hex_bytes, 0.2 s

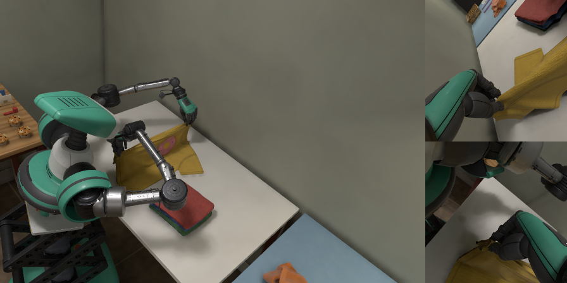R -242 1042 1146, 2 100 -3, -70 4 71, 0, tips 15 40 125, 22 52 126, 2 50 126, -12 47 122, -27 49 109. L 51 1040 1449, 14 99 6, -71 6 70, 0, tips 15 -39 126, 22 -55 127, 3 -51 127, -12 -47 122, -28 -49 109. Base. Camera 1197, 11 61 78, 98 -18 0

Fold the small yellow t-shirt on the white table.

80387088483B8057F2FFF80080080080080080080080080080080080080080080080E87187F86580A7F1FFF800800800800800800800800800800800800800800800800800800
